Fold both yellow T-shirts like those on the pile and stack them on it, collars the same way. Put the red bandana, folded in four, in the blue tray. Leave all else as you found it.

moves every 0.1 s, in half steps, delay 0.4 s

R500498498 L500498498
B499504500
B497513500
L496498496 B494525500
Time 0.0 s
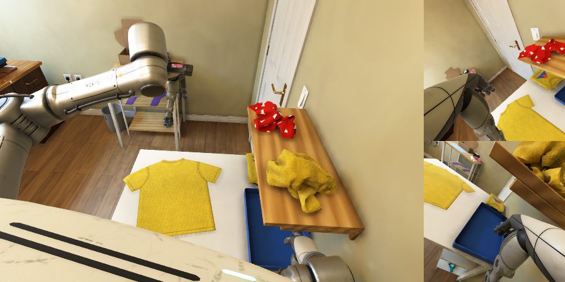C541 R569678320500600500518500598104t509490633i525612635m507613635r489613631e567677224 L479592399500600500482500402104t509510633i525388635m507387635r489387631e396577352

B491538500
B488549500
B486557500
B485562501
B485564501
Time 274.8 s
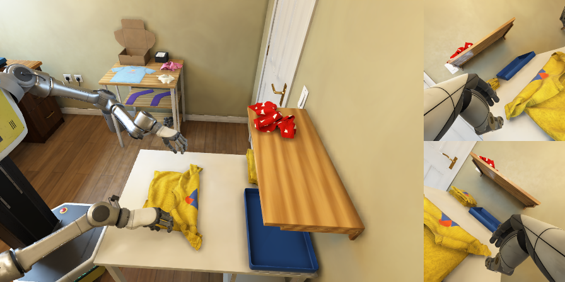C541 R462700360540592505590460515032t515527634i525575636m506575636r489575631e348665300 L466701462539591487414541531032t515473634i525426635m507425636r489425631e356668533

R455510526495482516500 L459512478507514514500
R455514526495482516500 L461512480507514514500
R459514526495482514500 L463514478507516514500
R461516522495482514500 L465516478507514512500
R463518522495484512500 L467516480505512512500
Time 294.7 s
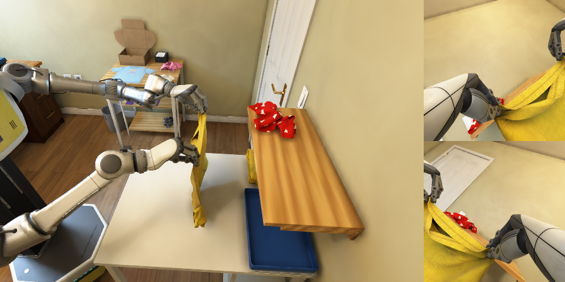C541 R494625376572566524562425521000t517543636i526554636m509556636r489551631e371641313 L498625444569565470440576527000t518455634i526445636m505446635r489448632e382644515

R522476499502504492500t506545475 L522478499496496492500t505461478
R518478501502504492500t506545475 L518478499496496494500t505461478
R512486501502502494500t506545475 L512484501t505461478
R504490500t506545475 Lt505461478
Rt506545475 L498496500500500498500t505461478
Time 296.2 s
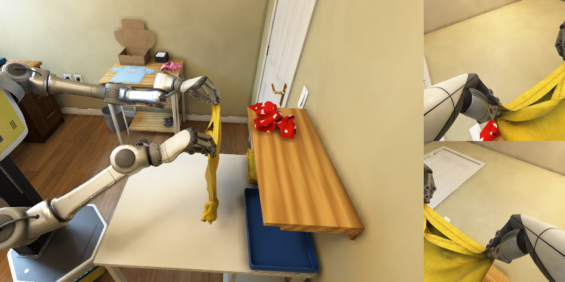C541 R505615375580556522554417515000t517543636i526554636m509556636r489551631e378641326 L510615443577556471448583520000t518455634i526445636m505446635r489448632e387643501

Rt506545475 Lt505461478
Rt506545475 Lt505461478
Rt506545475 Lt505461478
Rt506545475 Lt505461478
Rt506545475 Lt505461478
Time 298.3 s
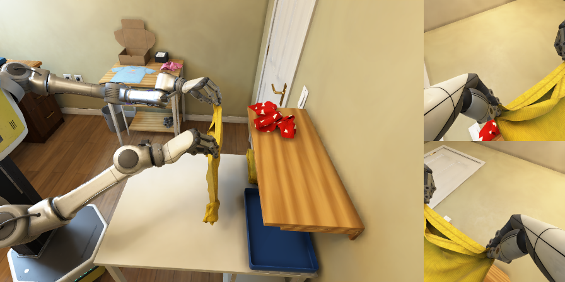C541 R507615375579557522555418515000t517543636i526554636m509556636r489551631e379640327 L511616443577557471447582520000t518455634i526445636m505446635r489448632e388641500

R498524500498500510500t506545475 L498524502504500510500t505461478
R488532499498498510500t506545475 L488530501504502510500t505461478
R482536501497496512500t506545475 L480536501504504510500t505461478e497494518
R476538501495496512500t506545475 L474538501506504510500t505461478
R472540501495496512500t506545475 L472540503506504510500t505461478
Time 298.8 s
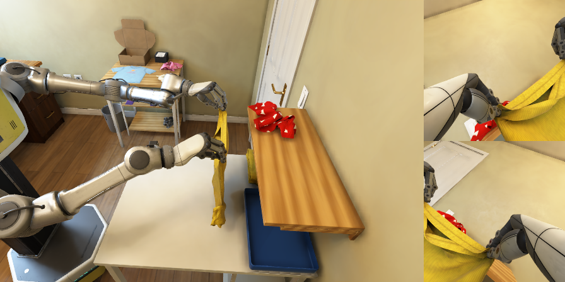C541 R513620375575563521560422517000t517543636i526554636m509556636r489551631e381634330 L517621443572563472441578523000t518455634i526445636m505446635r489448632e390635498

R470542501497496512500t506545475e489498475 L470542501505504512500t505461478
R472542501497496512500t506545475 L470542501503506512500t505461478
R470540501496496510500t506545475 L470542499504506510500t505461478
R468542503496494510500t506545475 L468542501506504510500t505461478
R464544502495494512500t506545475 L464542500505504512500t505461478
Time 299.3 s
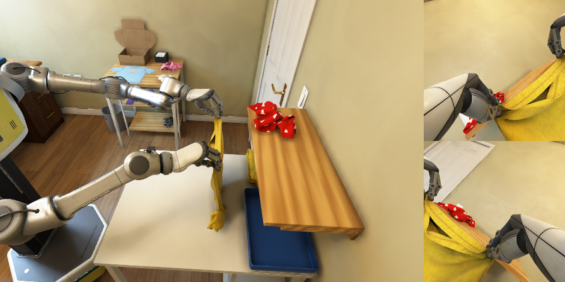C541 R509630375568570520567429520000t517543636i526554636m509556636r489551631e379635324 L513630443566570474435571527000t518455634i526445636m505446635r489448632e388636504

R462544500497494514500t506545475 L462544502505506512500t505461478
R462544502495494512500t506545475 L462544502505506512500t505461478
R462546502495496512500t506545475 L462544500505506512500t505461478
R460546502495496512500t506545475 L460546500506506510500t505461478
R458546502495494512500t506545475 L458546502506506510500t505461478
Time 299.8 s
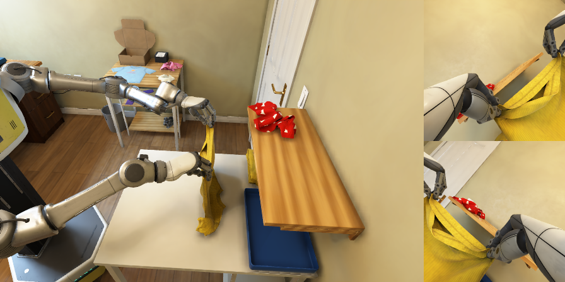C541 R501643375560578520573437526000t517543636i526554636m509556636r489551631e376636317 L505643443557578474429562533000t518455634i526445636m505446635r489448632e385638511

R458546502495494512500t506545475 L458546502506506510500t505461478
R458544504495494512500t506545475m496485492 L458546502505506512500t505461478e491498520
R456546502495494512500t506545475 L456546502505506512500t505461478e491498520
R454548502495494512500t506545475 L454546502506506510500t505461478e489502520
R454546502495494512500t506545475 L454546500506506510500t505461478e489504516
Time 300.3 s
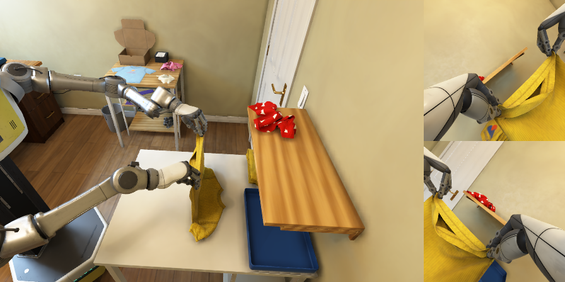C541 R491656376550584520578446531000t517543636i526554636m509556636r489551631e371638311 L495656444548584476425554539000t518455634i526444636m505446635r489448632e381641518

R454544504493492512500t506545475 L454544502506506510500t505461478e489504516
R454544504493492512500t506545475 L454544502505506512500t505461478e489504514
R454546502495494512500t506545475 L452546502507506512500t505461478
R454544502496494510500t506545475 L454542500506506510500t505461478
R452544502496494508500t506545475 L452544500506506508500t505461478
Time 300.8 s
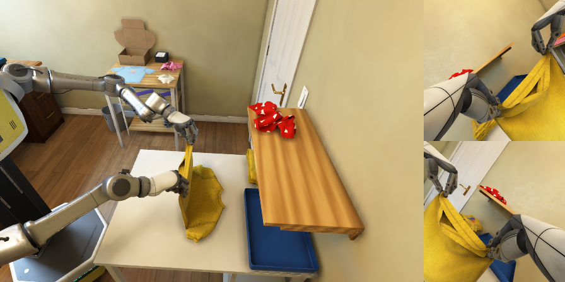C541 R480668376541590519581455537000t517543636i526554636m508556636r489551631e367640305 L484669444539590478423544546000t518454634i526444636m505446635r489448632e377642525

R450544502496494508500t506545475e491502488 L452544502506506508500t505461478
R452542502496494510500t506545475e491500488 L452542502506506508500t505461478
R452540504496494510500t506545475e490506492 L452540502506506508500t505462478
R452540504496494508500t506545475e488508491 L452540502506506508500t505462478
R452538502496494508500t506545475e488508491 L452538502506506508500t505462478
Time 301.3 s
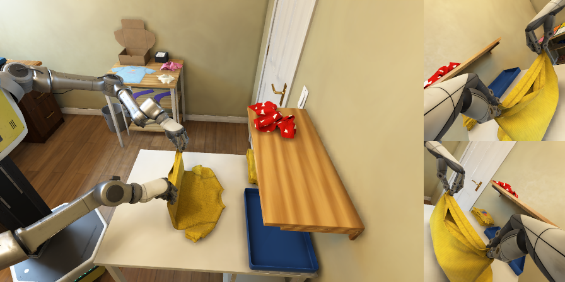C541 R469679377532593517582464544000t517543636i526554636m508556636r489551631e362642301 L473680445530593481422536551000t518454634i526444636m505446635r489448632e373645529

R454536502496494508500t506545475e490508494 L452538502506506508500t505462478
R454536504496494508500t506545475e490508494 L454534502506506506500t505462478
R454534502496496508500t506545475 L454534500504506506500t505462478
R454532502496496508500t506545475 L456534500504506506500t505462478
R456532502496494506500t506545475 L456530500504506506500t505462478
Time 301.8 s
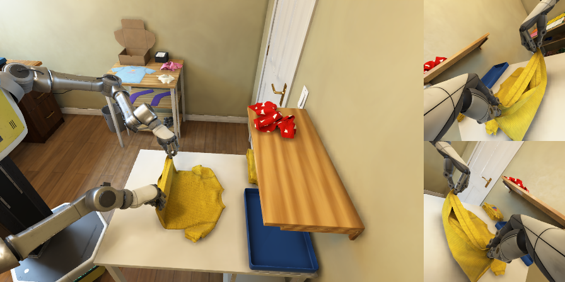C541 R455692378524596514582472550000t517543636i526554636m508556636r489551631e358643297 L459692446522596484422527557000t518454634i526444636m505446635r489448632e369648534

R456530502496494506500t506545475 L456528502504506506500t505462478
R456528502496494506500t506545475 L458528502504504504500t505462478
R458524504t506545475 L458526502504504504500t505462478
R460524504498496504500t506545475 L458524500504506504500t505462478
R462524502498494504500t506545476 L462522500504506504500t505462478
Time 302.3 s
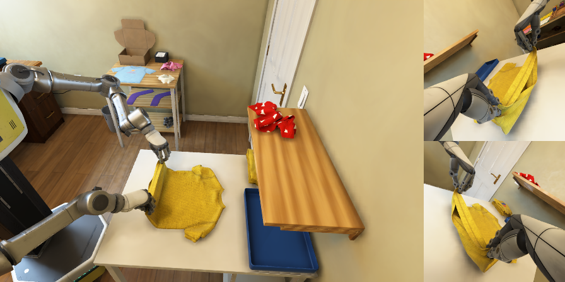C541 R443701378517598511581479554000t517543635i526554636m508556636r489551631e354646294 L447701446516598487424520562000t518454634i526444636m505446635r489448632e365651537

R464520500498494504500t506545476 L464522500502504504500t505462478
R466518500498496504500t506544476 L466520500502504504500t505462478
R466518500498496504500t506544476i492475487 L466516500502504504500t505462478
R468516503498496504500t506544476 L470516503504504504500t505462478
R472514503498496504500t506544476 L472514503t505462478e496498506
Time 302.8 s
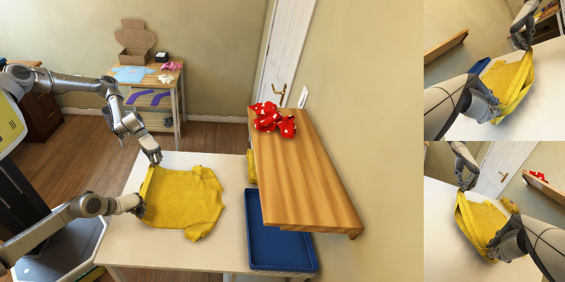C541 R433709379513599509580484558000t517544635i526554636m508556636r489551631e350649292 L437709446512599490427516566000t518454634i526444636m505446635r489448632e361653540

R476512501t506544476 L474512501502504502500t505462478
R476510501498498502500t506544476 L476510501t505462478
R478508501498498502500t506544476 L480508499502502502500t505462478
R484506501t506544476 L484506499t505462478
Rt506544476 Lt505462478
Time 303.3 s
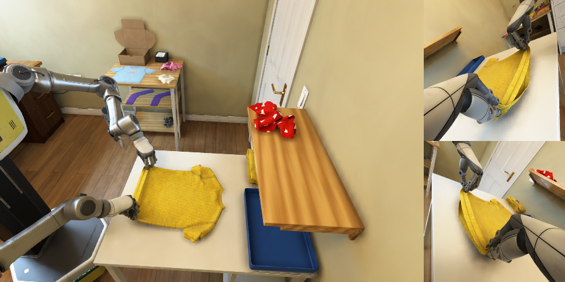C541 R425713379510599508578488561000t517544635i526555636m508556636r489551631e347651290 L429713447509599492428512569000t518454634i526444636m505445635r489448632e358655542

Rt506544476 Lt505462478
Rt506544476 Lt505462478
Rt506544476 Lt505462478
Rt506544476 Lt505462478
Rt506544476 Lt505462478
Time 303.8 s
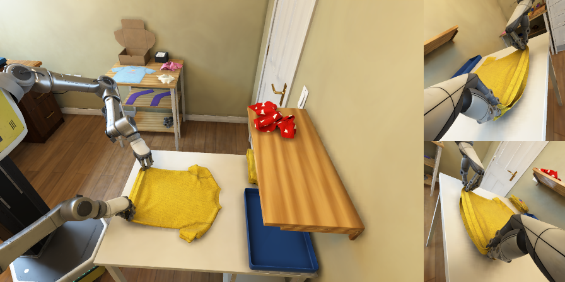C541 R421716379508599507577489562000t517544635i526555636m508556636r489551631e345652290 L425716447507599493429510570000t518454634i526444636m505445635r489448632e357655543

Rt506544476 Lt505462478
Rt506544476 Lt505462478
R496502502498498500500t506544476 L496502502502502500500t505462478
R494508502498494502500t506544476 L494506502502506502500t505462478
R492512502496492504500t506544476 L492512500502508502500t505462478
R492514500496492504500t506544476e516484505 L492514500504508504500t505462478
R492516500496492504500t506544476 L490516500504508504500t505462478
R490516500496490506500t506544476 L490516500504510504500t505462478
R490514502496492504500t506544476 L490514500504508502500t505462478
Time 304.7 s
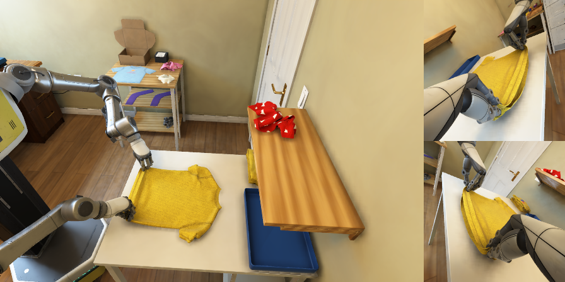C541 R420717380507600506576491565000t517544635i526555636m508556636r489551631e346651290 L424717447506600494431509572000t518454634i526444636m505445635r489448632e357655543

R492510502498494504500t506544476 L492510500504506502500t505462478
R494506502498496502500t506544476 L494504500502504502500t505462478
Rt506544476 Lt505462478
Rt506544476 L498498500t505462478
Rt506544476 Lt505462478
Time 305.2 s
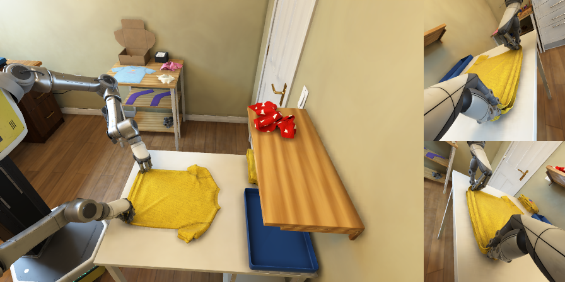C541 R418721380503600503571496570000t517544635i526555636m508556636r489551631e349648291 L422721447503600497436505577000t518454634i526444636m505445635r489448632e359653542

Rt506544476 Lt505462478
Rt504533484i495484492m498491495r500505501 Lt505462478
R500498500t500507495i499504500m499506498r500516501 Lt505462478
Rt497485499i500516500m499511498r500519500 Lt505462478
Rt497481499i500518499m499518499r500513499 Lt505462478
Rt497479500i499517498m499515500r500510499 Lt505462478
Rt499491500i499507499m500508501r500506500 Lt505462478
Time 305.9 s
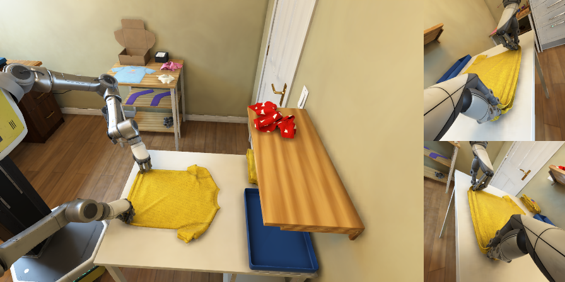C541 R418722380502600502570497571000t517544635i526555636m508556636r489551631e350648291 L422722447502600497437504578000t518454634i526444636m505445635r489448632e359652542

Rt500498500i500501500 Lt505462478
Lt505462478
R496498500m500499500 Lt505462478
R496498498i500499500 Lt505462478
R496496496 Lt505462478
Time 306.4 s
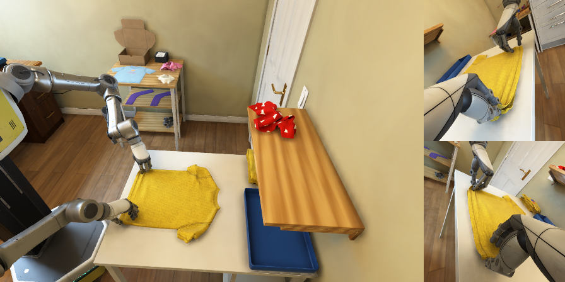C541 R418722380502600502570497571035t514525634i525576635m506576635r489573631e350648291 L422722447502600497437504578000t518454634i526444636m505445635r489448632e359653542

R496496496 Lt505462478
R494494496 Lt505462478
R494492494 Lt505462478
R494486492 Lt505462478
R492482494 Lt505462478
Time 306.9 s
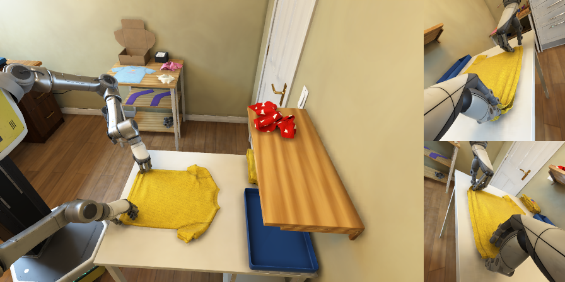C541 R418722379502600502570497571033t515526634i525575635m506575635r489575631e349648291 L422722447502600497437504578000t518454634i526444636m505445635r489448632e359652542

R492474494 Lt505462478
R494470496 Lt505462478
R496478498 Lt505462478
R498490500 Lt505462478
Lt505462478
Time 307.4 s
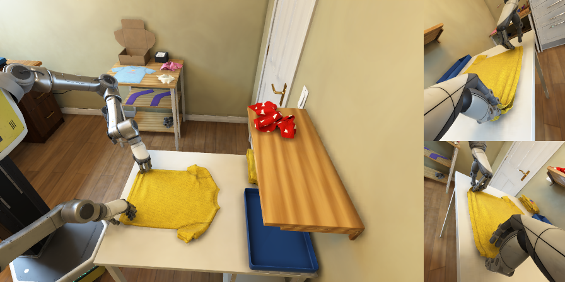C541 R416719377503600502570497571032t515526634i525575635m506575635r489575631e348646289 L422722447502600497437504578000t518454634i526444636m505445635r489448632e359652542

Lt505462478
Lt505462478
R502488504 Lt505462478
R508474508502498500500 Lt505462478
R513460515502496498500 Lt505462478
R517454519502494498500 Lt505462478
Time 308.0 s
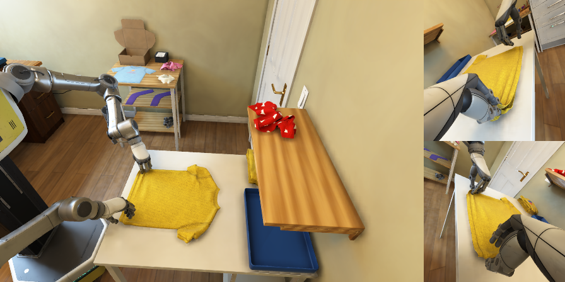C541 R416715377502600502570497571032t515526634i525575635m506575635r489575631e348643288 L422722447502600497437504578000t518454634i526444636m505445635r489448632e359652542

R523452523502494500500 Lt505462478
R527454527502494500500 Lt505462478
R529466533500492498500 Lt505462478
R532482537500490498500 Lt505462478
R536494542500490500500 Lt505462478
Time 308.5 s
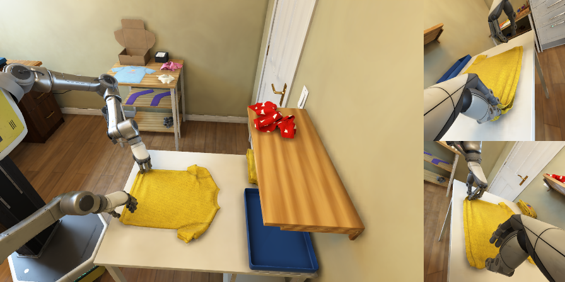C541 R419708380503600503568495573032t515526634i525575635m506575635r489575631e351638288 L422722447502600497437504578000t518454634i526444636m505445635r489448632e359652542

R540496550500490500500 Lt505462478
R542498554500490498500e552488556 Lt505462478
R541498558500490498500e549492560 Lt505462478
R543496560500490498500e549492566 Lt505462478
R545496564500490500500 Lt505462478
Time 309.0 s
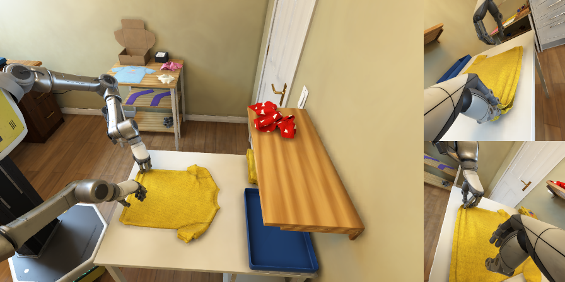C541 R429702390503600504562495579032t515526634i525575635m506575635r489575631e361633296 L422722447502600497437504578000t518454634i526444636m505445635r489448632e359653542

R545496566500490500500 Lt505462478
R545498568500490498500 Lt505462478
R545498568500490498500 L498498500t505462478
R543496568500490498500 Lt505462478
R541496566500492498500 Lt505462478
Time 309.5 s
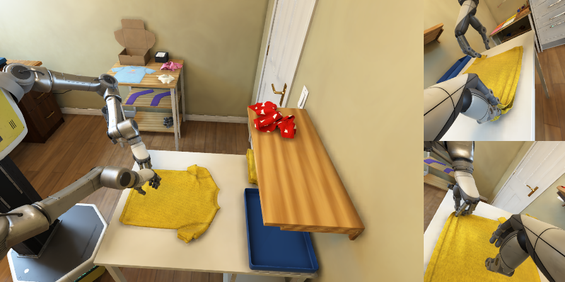C541 R441702406502600504554495584032t515526634i525575635m506575635r489575631e374630312 L422722447502600497437504578000t518454634i526444636m505445635r489448632e359652542

R537496564500492498500 Lt505462478
R533498558500494498500 Lt505462478
R530496551502494498500 Lt505462478
R524498541 Lt505462478
R519498533500496498500 Lt505462478
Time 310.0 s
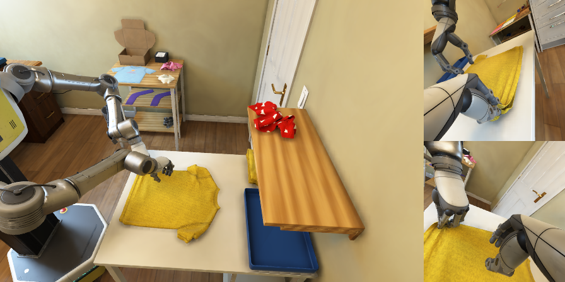C541 R453702423502600504546495589032t515526634i525575635m506575635r489575631e383630333 L422722447502600497437504578000t518454634i526444636m505445635r489448632e359652542

R509496518 Lt505462478
R502496506 Lt505462478
Lt505462478
Lt505462478
Lt505462478
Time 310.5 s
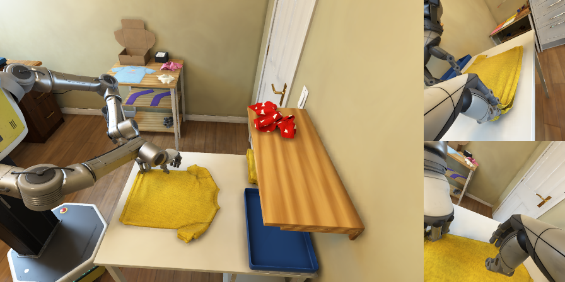C541 R460702435502600505542495591032t515526634i525575635m506575635r489575631e387632350 L422722447502600497437504578000t518454634i526444636m505445635r489448632e359652542

Lt505462478
R496498496 Lt505462478
Lt505462478
Lt505462478
Lt505462478
Lt505462478
Lt505462478
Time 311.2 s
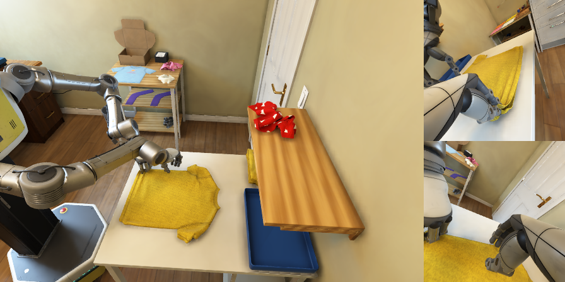C541 R460702436502600505542495591032t515526634i525575635m506575635r489575631e387632352 L422722447502600497437504578000t518454634i526444636m505445635r489448632e359652542

Lt505462478
L494498498t505462478 B501500500
L492498498t505462478 B502501500
L490498496t505462478 B504501500
L488498495t505462478 B505502500
L484498495t505462478 B507502500
L482498495t505462478 B508503500
L480498493t505462478 B509503500
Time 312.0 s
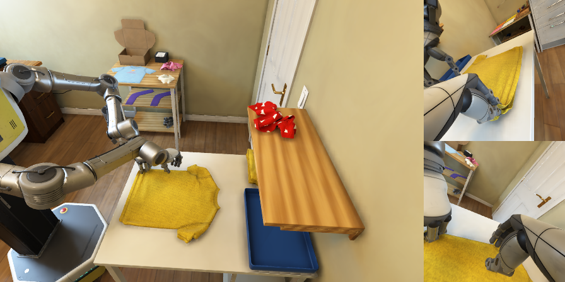C541 R461702435502600505542495591032t515526634i525575635m506575635r489575631e387632352 L421722447502600497437504578000t518454634i526444636m505445635r489448632e359653542

L476500491t505462478 B510503500
L474500491t505462478 B511503500
L472498491t505462478 B513504500
L470498493t505462478 B513505499
L470498493t505462478 B514505499
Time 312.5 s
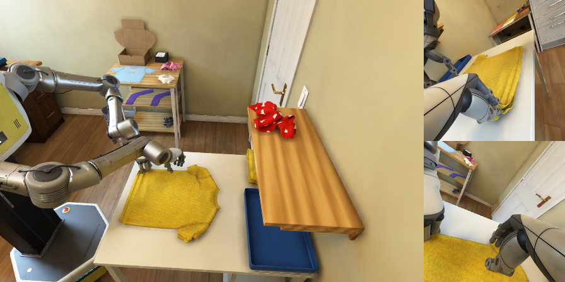C541 R464702437502600505542495591032t515526634i525575635m506575635r489575631e391632353 L422722448502600497437504578000t518454634i526444636m505445635r489448632e361654544

L468500491t505462478 B515505500
L466498488t505462478 B516505500
L466500488t505462478 B516505500
L466498490t505462478 B516505500
L464498490t505462478 B516505500
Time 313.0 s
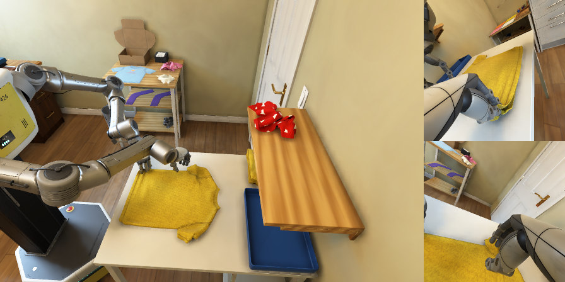C541 R471702438502600505542495591032t515526634i525575635m506575635r489575631e397632354 L422722447502600497437504578000t518454634i526444636m505445635r489448632e365657546

L462498490t505462478 B516505500
L464498490t505462478 B517505500
L464498488t505462478 B517505500
L466500488t505462478 B517505499
L464500488t505462478e494508500 B516505499
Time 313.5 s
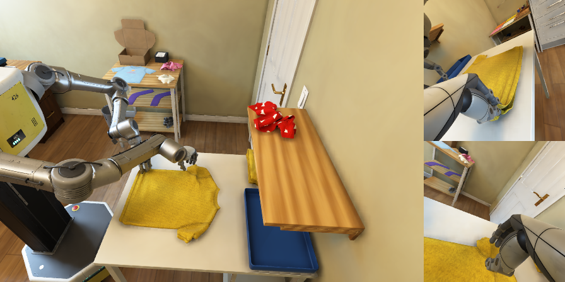C541 R479702440502600505542495591032t515526634i525575635m506575635r489575631e406632357 L422722447502600497437504578000t518454634i526444636m505445635r489448632e370660549

R496496498 L464498490t505462478 B515505500
L466498490t505462478 B515505500
L468498493t505462478 B515505500
L472498493t505462478 B514505500
L474498491t505462478 B513504500
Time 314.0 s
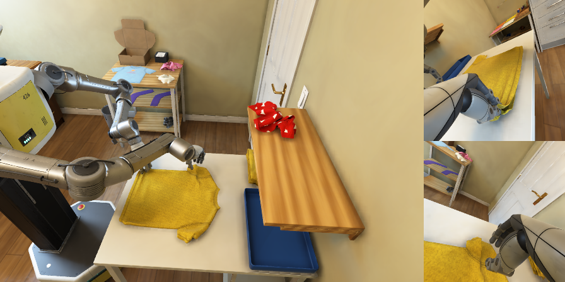C541 R488702442502600505542495591032t515526634i525575635m506575635r489575631e415632359 L422722447502600497437504578000t518454634i526444636m505445635r489448632e376664551

L474498491t505462478 B512504500
L474498491t505462478 B511504500
L476500493t505462478 B509503500
L480500495t505462478 B508502500
L484498495t505462478 B507502500
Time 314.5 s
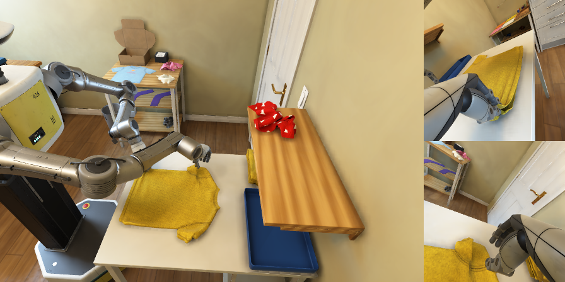C541 R496702445502600505542495591032t515526634i525575635m506575635r489575631e422632361 L422722448502600497437504578000t518454634i526444636m505445635r489448632e381667553

L486498495t505462478 B506502499
L488498495t505462478 B505502500
Lt505462478 B504501500
L494498498t505462478
Lt505462478
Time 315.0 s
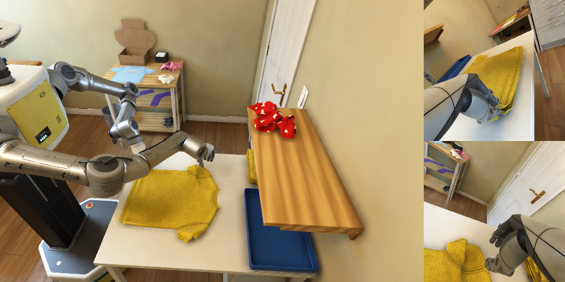C541 R501702446502600505542495591032t515526634i525575635m506575635r489575631e427632362 L422722447502600497437504578000t518454634i526444636m505445635r489448632e383670554

Lt505462478
Lt505462478
Lt505462478
Lt505462478
Lt505462478
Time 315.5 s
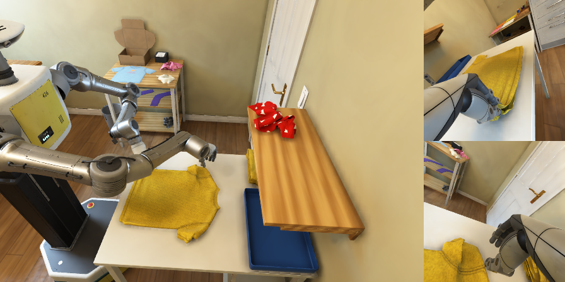C541 R503702446502600505542495591032t515526634i525575635m506575635r489575631e429632362 L422722447502600497437504578000t518454634i526444636m505445635r489448632e384670554

Lt505462478
Lt505462478
Lt505462478
Lt505462478
Lt505462478
R494502502 Lt505462478
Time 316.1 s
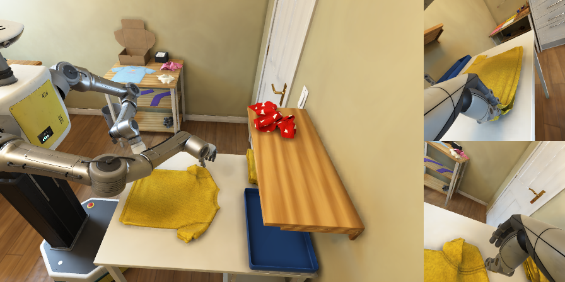C541 R502702446502600505542495591032t515526634i525575635m506575635r489575631e429632362 L422722447502600497437504578000t518454634i526444636m505445635r489448632e384670554

R490508506500498500500 Lt505462478
R486516509498496500500 Lt505462478
R483522511 Lt505462478
R481528513496496502500 Lt505462478
R481532515496496502500 Lt505462478
R483534515496494502500 Lt505462478
R483536513 Lt505462478
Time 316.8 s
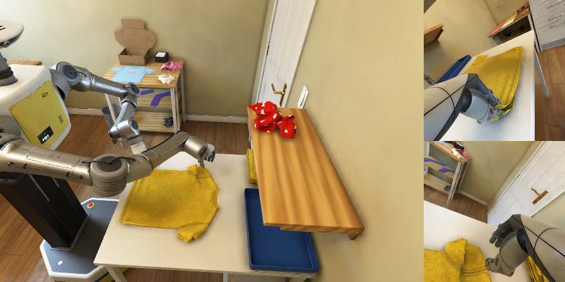C541 R501704448502600504541495591032t515526634i525575635m506575635r489575631e428633363 L422722447502600497437504578000t518454634i526444636m505445635r489448632e384670554

R486534509498496500500 Lt505462478
R488534505498496500500 Lt505462478
R490532506498496500500 Lt505462478
R494530504 Lt505462478
R494526504 Lt505462478
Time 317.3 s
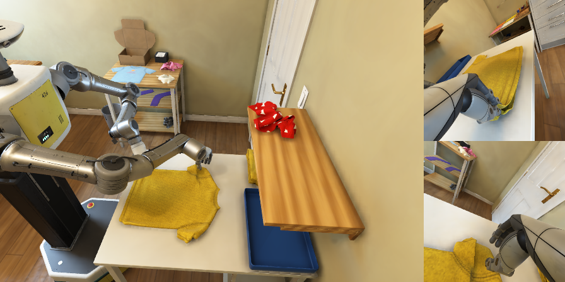C541 R497713451500600501537499593032t515526634i525575635m506575635r489575631e427638369 L422722447502600497437504578000t518454634i526444636m505445635r489448632e384670554

R496520500 Lt505462478
R494510498 Lt505462478
R496502498 Lt505462478
Lt505462478
Lt505462478
